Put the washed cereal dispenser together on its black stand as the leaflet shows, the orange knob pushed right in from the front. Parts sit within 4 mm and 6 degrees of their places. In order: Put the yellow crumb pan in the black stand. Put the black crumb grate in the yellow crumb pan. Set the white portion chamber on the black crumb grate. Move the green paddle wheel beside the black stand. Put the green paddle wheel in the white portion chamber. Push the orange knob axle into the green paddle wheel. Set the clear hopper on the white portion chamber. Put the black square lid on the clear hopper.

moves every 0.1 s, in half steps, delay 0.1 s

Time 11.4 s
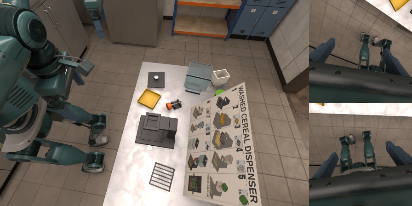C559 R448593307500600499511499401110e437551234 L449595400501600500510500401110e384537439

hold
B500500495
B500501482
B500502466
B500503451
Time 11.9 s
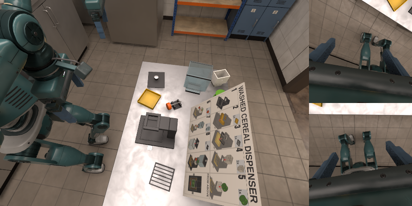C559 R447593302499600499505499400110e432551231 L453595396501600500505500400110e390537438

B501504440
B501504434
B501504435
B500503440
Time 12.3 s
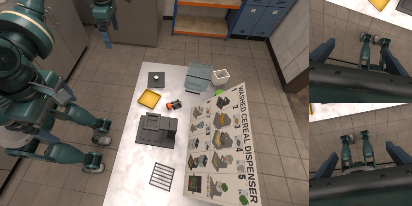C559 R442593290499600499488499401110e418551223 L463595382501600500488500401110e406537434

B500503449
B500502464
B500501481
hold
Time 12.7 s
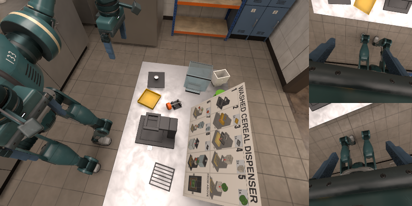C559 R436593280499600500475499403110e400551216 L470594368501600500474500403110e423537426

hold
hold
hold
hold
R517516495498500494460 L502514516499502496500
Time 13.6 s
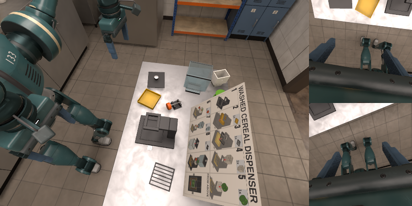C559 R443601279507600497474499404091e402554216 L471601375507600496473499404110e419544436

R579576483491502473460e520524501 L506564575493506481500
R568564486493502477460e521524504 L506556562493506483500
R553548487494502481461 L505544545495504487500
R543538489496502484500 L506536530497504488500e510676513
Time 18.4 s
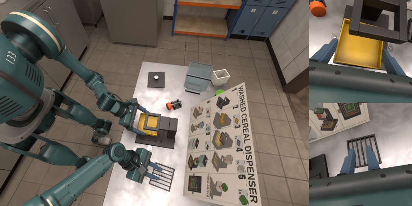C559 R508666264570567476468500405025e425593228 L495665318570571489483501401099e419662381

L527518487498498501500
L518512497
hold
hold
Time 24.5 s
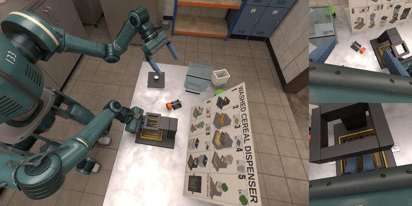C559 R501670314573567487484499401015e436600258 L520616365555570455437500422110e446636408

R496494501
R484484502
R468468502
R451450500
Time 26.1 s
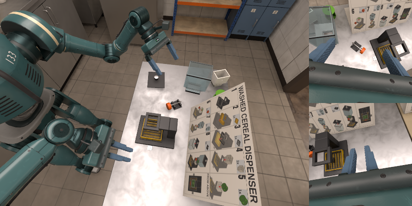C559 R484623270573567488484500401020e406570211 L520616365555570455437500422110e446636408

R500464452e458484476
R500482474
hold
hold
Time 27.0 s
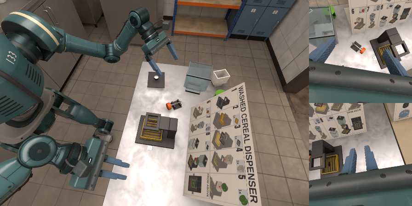C559 R483617261573568487483499401020e400568208 L520616365555570455437500422110e446636408

B496514479
B496517475
B495521471
B494523466
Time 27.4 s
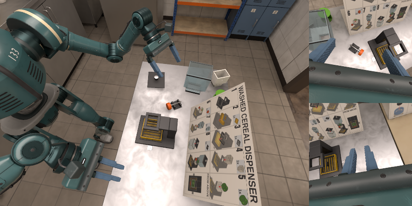C559 R479617260572567483477499403020e392568212 L522616361552570452432500426110e451636409

B494526462
B493529458
B492531454
B492533451
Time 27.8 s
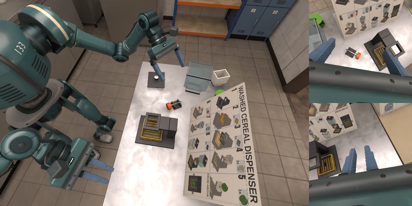C559 R469617259569567473464499407020e375568224 L525616353546570445423500436110e462636410

B492535449
B492537446
B492538445
B491538444
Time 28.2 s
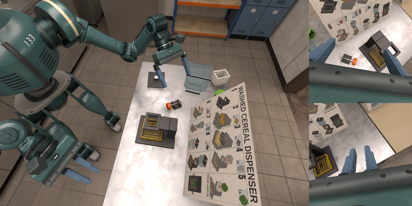C559 R459617259565567464452499412020e363568236 L528616344538570439415500447110e472636409

B491538444
B491539444
B492539444
B492538445
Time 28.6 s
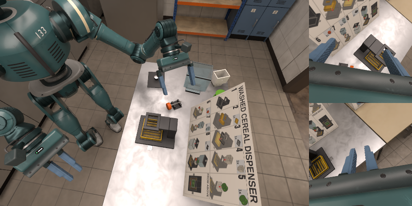C559 R445617261556567452436499423020e345568260 L529616331525570433406500465110e489636406

B492537446
B491536447
B492535448
B492532452
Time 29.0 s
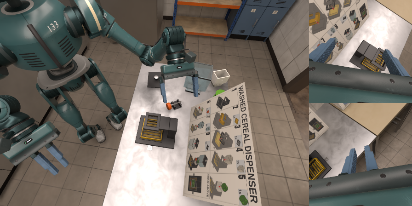C559 R434617265548567444424499435020e335568280 L528616320514570430402500481110e501636400

B493530455
B493529458
B494526463
B494523466
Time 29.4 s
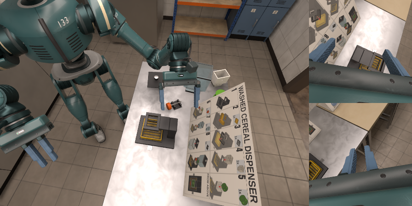C559 R425617269540567438416499446020e329568297 L526616312504570429400500494110e509636395

B495520470
B496517475
B497513481
L500500500 B497510485
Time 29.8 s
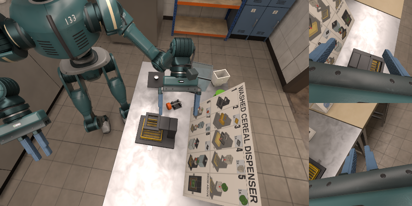C559 R420617272535567435412499453020e327568305 L525616307498570429400500502110e513636392

B498506490
hold
hold
L513504516504506494472
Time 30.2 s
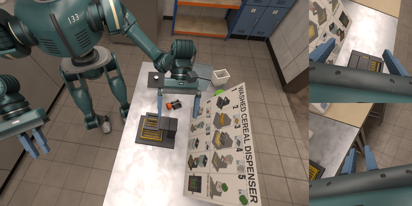C559 R418617273532567434410499456020e327568310 L524616305496570429400500505110e515636390

L529510540508512488500
L547516563513516484500e543480565
L559522578518522480500e558462591
L567522587522528478500e555454594
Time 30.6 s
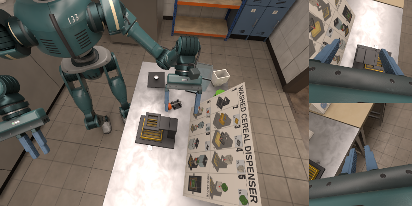C559 R418617273533567434410499455020e326568309 L531618315497576435402509515083e524631403

L572520590522530478500e546450594
L577518590522530478500e537446587
L578518587520530479500
L577518586520532481500e518452562
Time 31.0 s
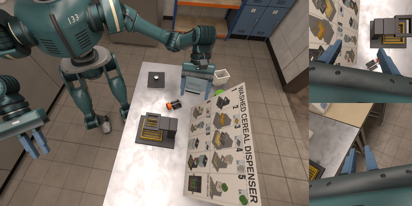C559 R418617273533567434410499455020e326568310 L547623335497586449410521539082e532621422

L582516586523532482500e518438562
L584514587523532482500
L582514586522534485500
L581516584521534487500
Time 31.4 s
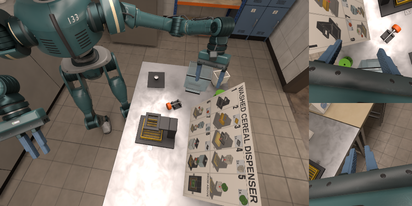C559 R418617273533567434410499455020e327568310 L563626351498592462424523561082e534611431

L583518585523536487500
L581520584523536489500
L578526583522536491500
L575538580522538491500
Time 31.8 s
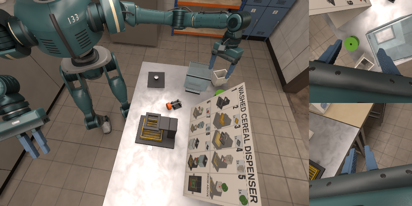C559 R418617273533567434410499455020e326568310 L581630370498598478445517582082e535604434

L568552574522536491500
L554562560521532494500
L540566546517526495500
L524562527512516497500
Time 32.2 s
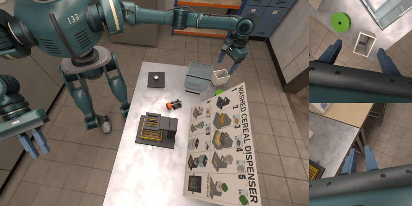C559 R418617273532567434410499455020e327568310 L596642387499600496472504596082e536604431

L511554513506508498500
L503532503
L500510500
hold
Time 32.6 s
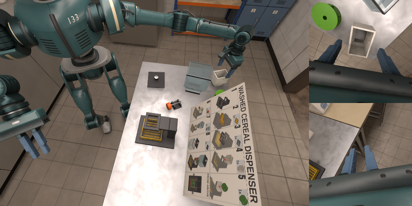C559 R418617273532567434410499455020e327568310 L599651390500600500477500597082e535606431

hold
hold
hold
L501500497
hold
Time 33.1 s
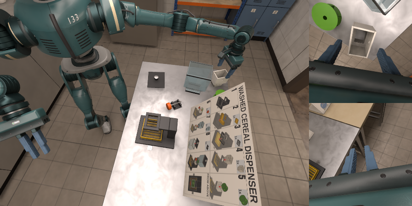C559 R418617273532567434410499456020e327568310 L599651390501600499477501597082e535606430

hold
hold
L498526501
L496552500
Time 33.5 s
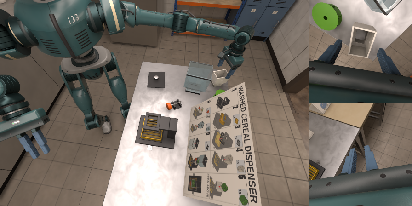C559 R418617273532567434410499456020e327568310 L599653390501600499477501597082e535607430

L497556499
L500542500
L498524501
hold
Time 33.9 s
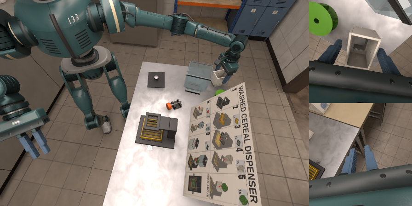C559 R418617273532567434410499455020e327568310 L598663390500600499477501597082e534610431

hold
hold
L500500500500500500460
L500500500500500500460
L500500500500500500460
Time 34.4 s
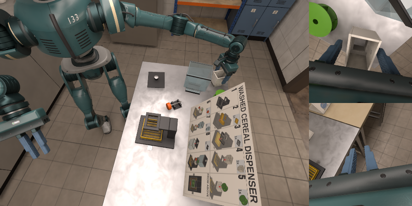C559 R418617273532567434410499456020e327568310 L598663390500600499477501597076e534610431

L500500500500500500460
L500500500500500500460
L500500500500500500460
L500496500500500500490
L499474498500500500490
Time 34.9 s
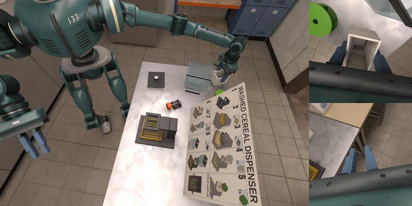C559 R418617273532567434410499456020e327568310 L598663390500600499477501597056e534610431

L500448494500498500490
L496420478500490500500
L488402460500484500500
L484396444500478500500
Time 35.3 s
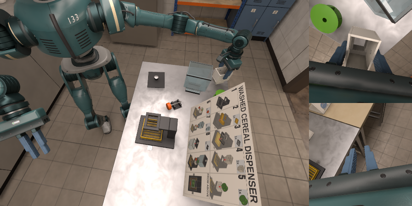C559 R418617273532567434410499456020e327568310 L597649387500600499472501596056e536606428

L480396435500474500500
L471408434500472500500
L463420433500474500500e505466453
L448432430500472500500e505452481
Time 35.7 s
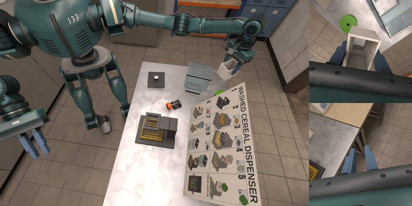C559 R418617273532567434410499456020e327568310 L593630375501600499456501590056e537603417

L429442429500468500500e505454496
L408458431501468502500e503464503
L395474432499470503500e503476501
L390484434499470503500e500486496
